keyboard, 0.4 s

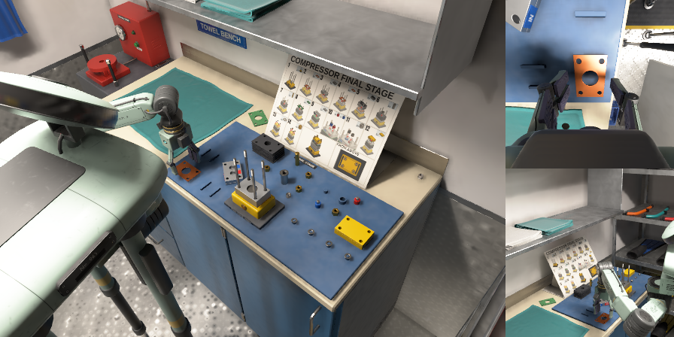R -297 857 913, 0 100 0, -69 0 -72, 70. Base. Camera 912, -6 70 71, 100 9 0

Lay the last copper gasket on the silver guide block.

> a1 f17
